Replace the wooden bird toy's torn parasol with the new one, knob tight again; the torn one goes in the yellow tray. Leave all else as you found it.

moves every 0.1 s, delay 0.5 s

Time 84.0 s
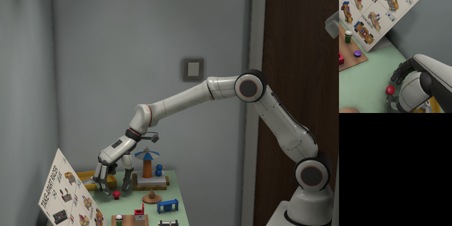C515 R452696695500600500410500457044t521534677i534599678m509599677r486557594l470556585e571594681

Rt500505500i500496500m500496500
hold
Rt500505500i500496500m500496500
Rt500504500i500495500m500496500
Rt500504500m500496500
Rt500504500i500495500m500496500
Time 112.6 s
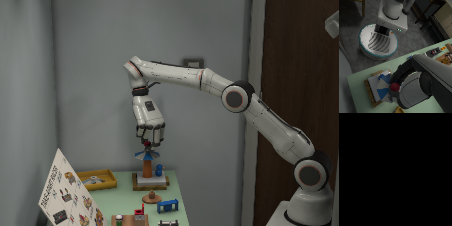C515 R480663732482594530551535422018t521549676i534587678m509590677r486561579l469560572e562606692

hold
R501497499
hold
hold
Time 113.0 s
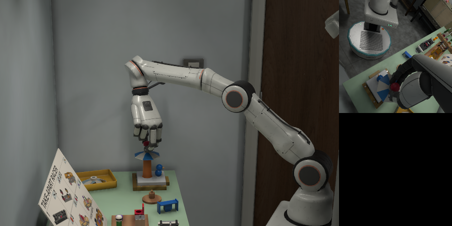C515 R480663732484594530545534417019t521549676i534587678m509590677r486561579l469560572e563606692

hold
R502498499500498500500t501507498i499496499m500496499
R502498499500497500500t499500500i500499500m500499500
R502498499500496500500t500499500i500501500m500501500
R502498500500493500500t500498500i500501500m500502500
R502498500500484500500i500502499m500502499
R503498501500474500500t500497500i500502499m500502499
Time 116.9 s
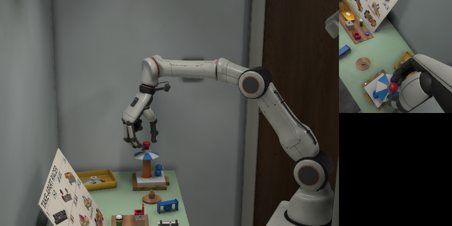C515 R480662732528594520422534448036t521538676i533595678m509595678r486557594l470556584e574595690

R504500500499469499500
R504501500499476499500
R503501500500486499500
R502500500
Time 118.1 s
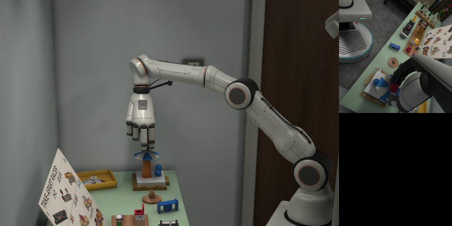C515 R480662732498594534505534406036t521538676i533595678m509595678r486557594l470556584e565604693

R501499500500504500500i500497500m500501500
R501498500500506500500t500504500i500497500
R500499500500515500500t500503499i500499500m500498499
R499499500500525501500t501508498i500498499m500495499r500501497l500500497
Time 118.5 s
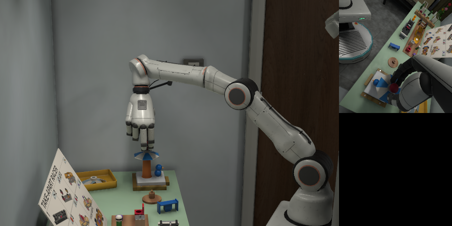C515 R480662731499594534504534406030t521542676i533593678m509592678r486557594l470556584e565604693

R498499501500532501500t502510497i499496499m500494498r500500496l501500496
R498498501500537500500t502512497i499495499r500500496
R498499501500539500500t501513496i499494498m499494498r499500496l501501496
R499498502501539501500t501514496i499493498m499493498r499500496
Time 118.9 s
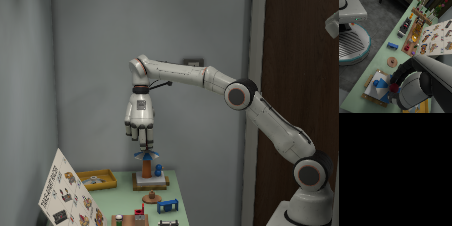C515 R480662731503594534495534406026t521545677i533590678m509593678r486557594l470556584e565604693

R499498503501539502500t502516495r500501496l501501497
R499498503501539502500i499493498r500501496l500501497
R500498503501539501500t502516495i499491497m500492497r500501496l500501497
R500498504501539501500r500501496l500501497
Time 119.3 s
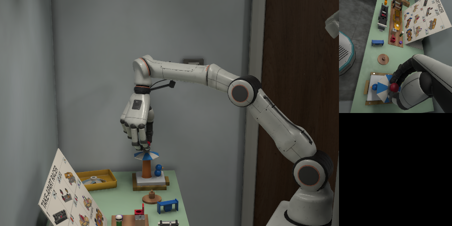C515 R480662731520594529451535420023t521546676i533590678m509591677r486557589l471556581e569600692

R500498504502539501500
R501498503502539500500i498492498r499501497l500501498
R501498502501538500500
R501498503501538500500r499502498
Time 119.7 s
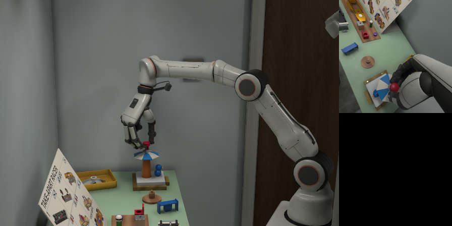C515 R480662731532594513415535460021t521547676i534590678m508590677r486558584l470557576e575594690

R502498503501538500500
R503499503501538500500
R503499503502539500500
R503499502501541499500
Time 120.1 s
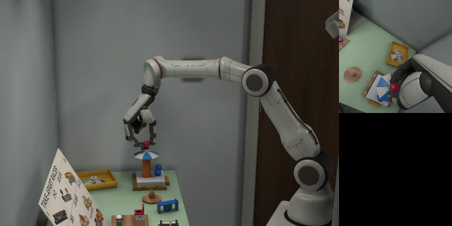C515 R480662732535594494408535515021t521547676i534589677m508590677r486559581l469559573e580589686

R504499502501543499500
R505499502501545499500
R505500500501548498500
R505500500500550498500
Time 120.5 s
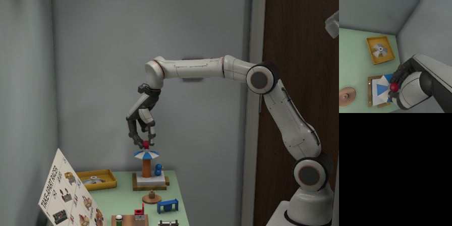C515 R480662732525594476430535563021t522548676i533590677m508590677r485560580l469559573e583587683

R505500499500551498500
R505501498500552498500
R504501497500552498500
R504501497499551498500
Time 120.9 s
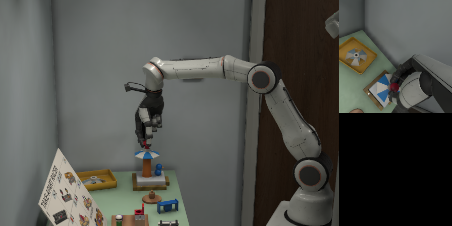C515 R480662732508594467476534591021t522548676i533590677m508590677r485560580l469559573e582587681

R503501496499552498500
R503500496499552498500
R502500495498552499500
R501500495498552500500
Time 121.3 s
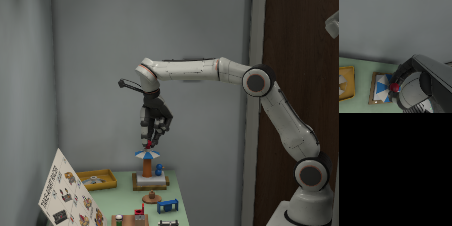C515 R480662732479594473553534577021t521547676i533589677m508590677r485560580l469559573e575592682

R500500494498552499500
R500500495498550499500
R499500497499547500500t501514496i499491497r500501499l500501499
R499499497499542500500
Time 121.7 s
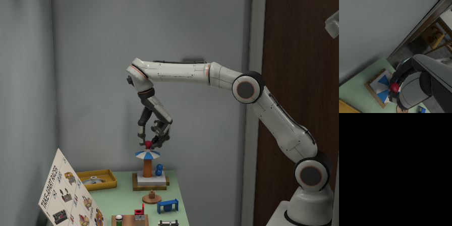C515 R480662732467594492590534526021t521548676i533590678m508590678r485560580l469559573e569597684

R499499498498534501500
R499499498498525501500
R500498499499514501500
hold
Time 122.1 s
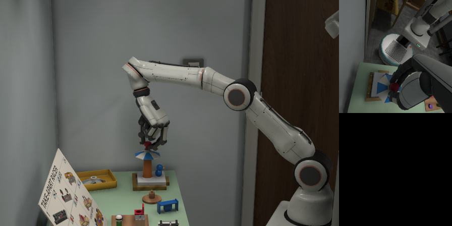C515 R480662732472594520578534448021t521548676i533590678m508590678r485560580l469559573e562605690

hold
Rt501509498i498494498m500495498r500501500
Rt501507499i499495499m500496499
R501498499499498500500t500502500i500498500m500498500r499500500
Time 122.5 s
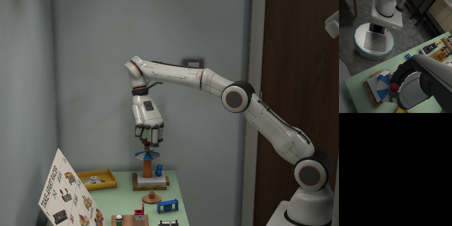C515 R480663732485594531546534418021t521547676i534589677m508590677r486561579l468560572e562606692

R501498499500497500500t500500499i501500500m500500499r500499500
R501499500500496501500t500499499i500501499m500501499
R502499500500493501500t500499499i500502499m500502499
R503498500500484500500t500498500i500502500m500502500
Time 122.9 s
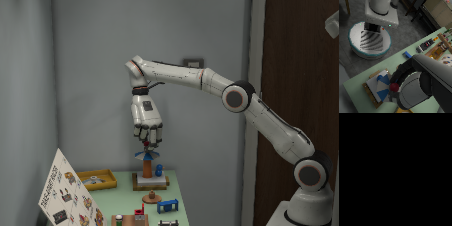C515 R480663732484594530545534417022t521547676i533589677m508590678r486561579l468560572e563606692

R503499500500473500500t500497500i500503500m500503500
R503500501500464500500t500497500i500502500
R504500502500458500500t500497500i499500500m500501500r500500502l500499502
R504500503500453500500t500497500i500500501r500499502l502496504
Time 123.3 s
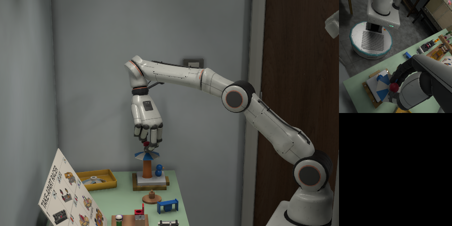C515 R480663732482594529549535420025t521545676i534591677m508592678r486560579l468560572e563606692

R503500504501450499500t500497501r500498508l501498506
R502500504501448499500i500501500r500498506l501498508
R501500504500447500500t501498501r500497506
R500499504500448500500r500499507l501499506
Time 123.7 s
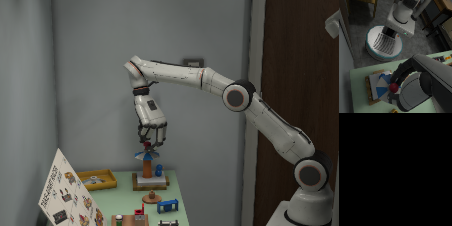C515 R480662732471594519578535448031t521542676i534594677m509595678r486560579l468560572e564604689

R499499504501448500500r500500506
R499499503501448501500r500500503
R498499503501448501500r500500502
R498498503501448502500
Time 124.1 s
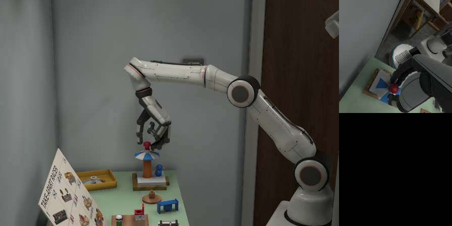C515 R480662732466594497594534507035t520539676i534594678m509595677r486558586l469557578e567599686

R497499502501448502500
R497498501501449502500
R497498500500450502500
R497498499500452502500
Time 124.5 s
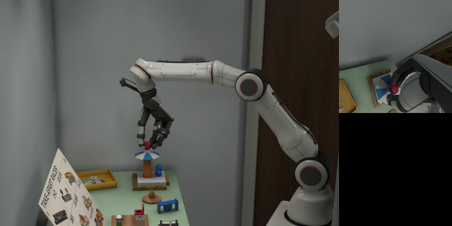C515 R480663732481594471554535577036t521538677i534595678m509595677r486557593l470556584e575591682

R497499499500455502500
R498499498500458502500
R499499498500460502500
R499499498500460502500
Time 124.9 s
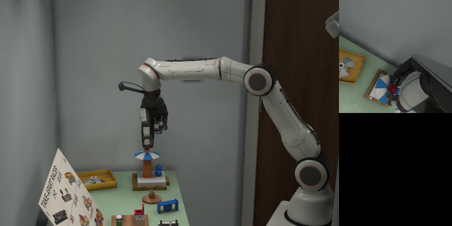C515 R480662732507594466485535592036t521538677i534595678m509595677r486557594l470556584e580588682

R499500498499461502500
R500500497499462502500
R500499497499462502500
R501499497499463501500
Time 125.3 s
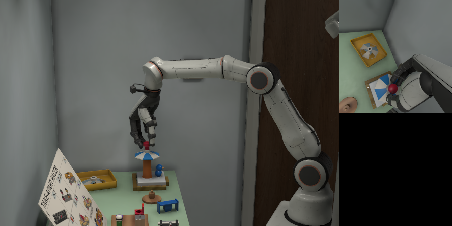C515 R480662732527594477430535562036t521538677i534595678m509595677r486557594l470556584e581588684

R501499497499462501500
R501499497499462501500
R502500497499461500500
R503500497499461500500
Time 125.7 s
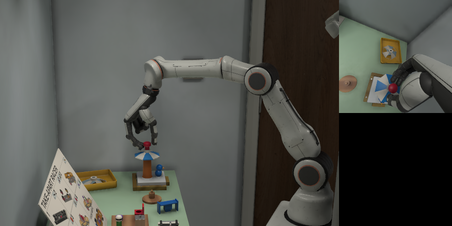C515 R480662732534594493408535520036t521538677i534595678m509595677r486557594l470556584e580589686

R503500497499461500500
R503499498499461500500
R503500498499461499500
R504500498499462499500
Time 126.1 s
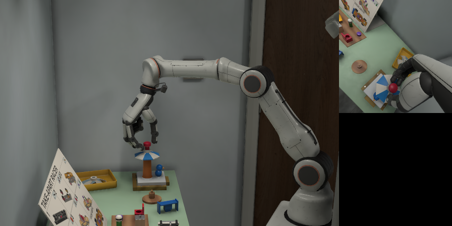C515 R480662732532594513412534467036t521538677i534595678m509595677r486557594l470556584e577592689

R504500499499463499500
R504500500500469499500
R503501500500476499500
R503500500500487498500
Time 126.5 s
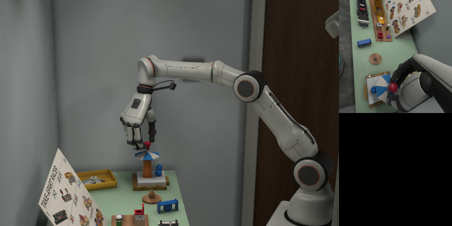C515 R480662732517594530451534420036t521538677i534595678m509595677r486557594l470556584e570599692

R502500500500496498500
hold
hold
hold
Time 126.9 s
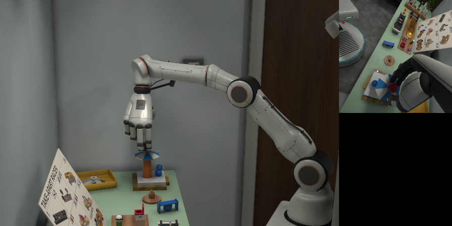C515 R480662732501594534493534406036t521538677i534595678m509595677r486557594l470556584e567602693

hold
hold
R501500500
hold
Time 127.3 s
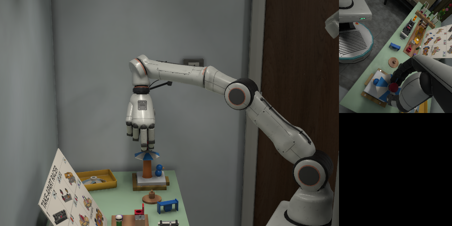C515 R480662732498594534505534406036t521538677i534595678m509595677r486557594l470556584e565604693

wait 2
R501499500500501501500t500506500i500496501m500496501
R501499500500502501500
R502499500500502500500i500495500m500495500
R501499500500502500500t500505500i500493500m500494500
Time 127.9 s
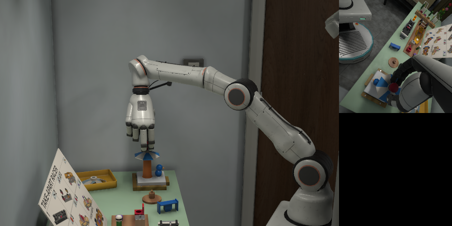C515 R480663732499594534505534406036t521538677i534595678m509595677r486557594l470556584e565604693

R501499500500503500500t500504500i500493500m500498500
R500499500500506500500t499500500i500498500
R500499501500515500500t500507498i499497498m500496498r500501498l500500499
R499499501500525500500t501514496i498494497m500493497r500500496l501500496
R499498501500533500500t502514496m500493497r500500496
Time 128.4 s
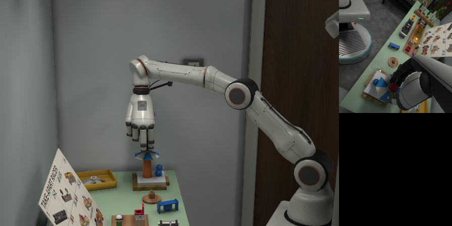C515 R480663731499594534502534406026t522543677i534590678m508591678r486557594l470556584e565604693

R498498501500537501500t502515496i499492498m500493497r500500496l501501496
R498498501500539501500t503516495i499491497m500492496r500500496l501501496
R499497501500539501500t502517495r500500496
R499497502500539501500i498491497m500492497r499501496l500501497
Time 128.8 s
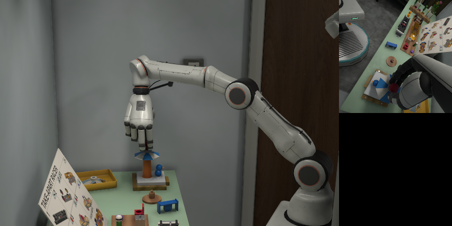C515 R480663731504594534492534406023t521544677i534588679m509589678r486557594l470556584e566603693

R499497502501539501500r499501496l500501497
R499497502501539501500
R500497503501539502500t503516495r500501496l500501497
R500498503501539501500
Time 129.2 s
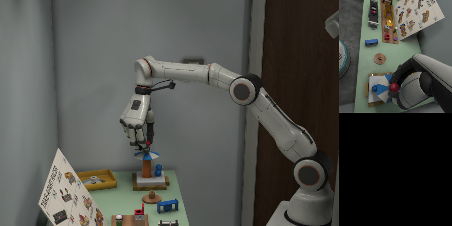C515 R480663732524594526440535428020t521547676i534587678m509588677r486557587l470557578e571598692

R501498503501538501500
R501498503502538500500r499502499l500501499
R502497503502538500500
R502498503501538500500
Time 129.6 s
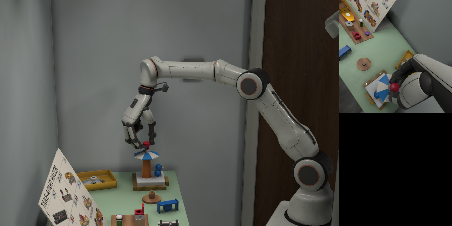C515 R480663732534594508410535474020t521547676i534587678m509588678r486557583l470558575e577592689

R502498503501539500500r500502499
R503498503501540499500
R504499502501541499500
R504499501501542499500
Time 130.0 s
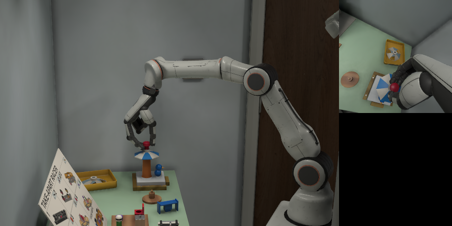C515 R480663732533594489411535528019t522547676i534587678m509588678r486559580l469559573e581589685

R504499501501544499500
R504499501501548498500
R505499500501550498500
R505500499500552498500
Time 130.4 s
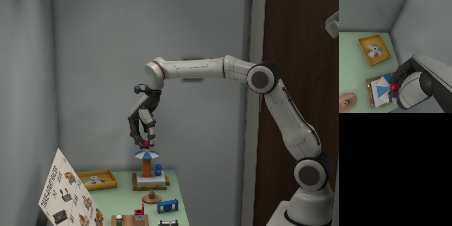C515 R480663732521594472442535573019t522547676i534587678m509588678r486561579l469560572e582587683

R505500498500552498500
R505500497500552498500
R504500496499552498500
R503500496499552498500
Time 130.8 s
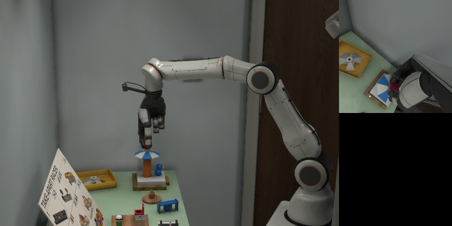C515 R480663732498594465502535594020t522547676i534587678m509588678r486561579l469560572e580588681

R502500496499552498500
R502500495499552499500
R502499495498551499500
R501499495498551499500
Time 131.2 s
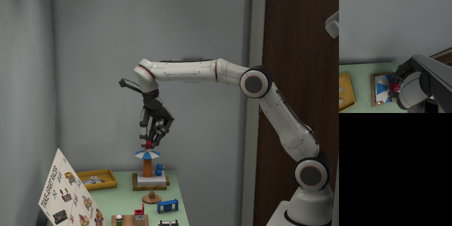C515 R480663732474594477567535565020t522547676i534587678m509588678r486561579l469560572e573593683

R499500496498550500500
R499499496498547500500
R499499497498543500500
R499499498499534500500
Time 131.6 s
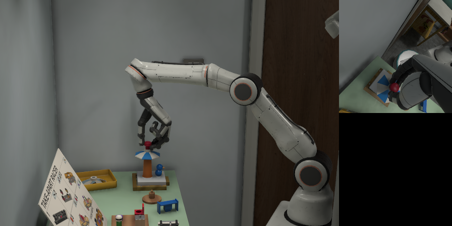C515 R480663732465594499593535507020t521547676i534587678m509588678r486561579l469560572e567599685

R500499498499525501500
R500498498499513501500
R501498499499504501500
hold
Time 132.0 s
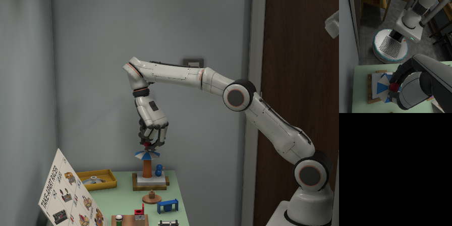C515 R480663732476594524568534436020t521547676i534587678m509588678r486561579l469560572e562606691

hold
hold
hold
R501498499
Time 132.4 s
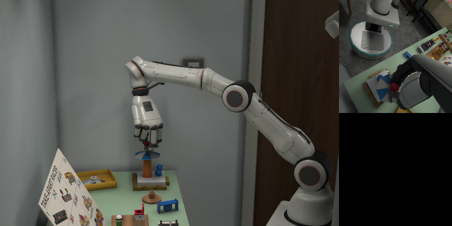C515 R480663732484594531545534418020t521547676i534587678m509588678r486561579l469560572e563606692

R501497499
Rt504516495m499492497
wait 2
R501498499500499500500t502508498i499495499m500496499
R501498500500497500500t499500500i500499500m501500500
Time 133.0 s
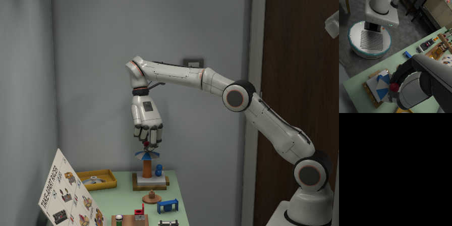C515 R480663732484594530545534418020t521547676i534587678m509588678r486561579l469560572e563605692

R502498500499495500500t499499500i500501500m500501500
R502499500499493500500t499498500i500501500m500502500
R503499500500484500500t499498500i500501500m500502500
R503499500500474500500t500497500i500502500m500503500
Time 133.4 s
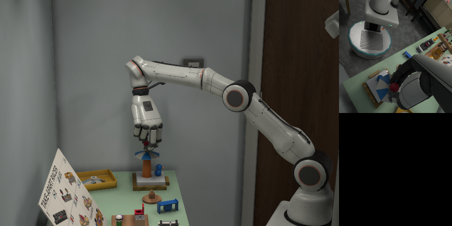C515 R480663732483594530545535418019t522547676i534588678m509588678r486561579l469560572e563606692

R504498501500465500500t500494500i499505499m500505499r500498505l501497503
R504499502500459500500t500493500m500505499l500498504
R503500502501454500500t500496500m500503500r500498510l501497508
R503501503501450500500r500498507l500499505
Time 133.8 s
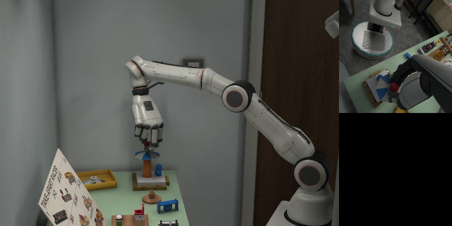C515 R480663732480594528553534422024t522545676i534590679m509590678r486561579l469560572e563606692

R502500504501448500500r500500505
R501499505501448500500r500500503l501500502
R500499504501447500500r500500503l501500502
R499500504501448500500l501500502
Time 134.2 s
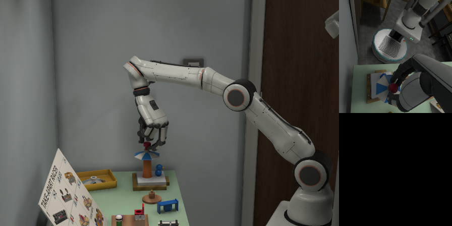C515 R480662732468594513586535462036t521538676i533595678m509595677r486559584l469557576e564602688

R499499503501448500500r500499502l500500502
R498499503501448501500l500500502
R498498502501448502500
R497498502501449502500l501499501
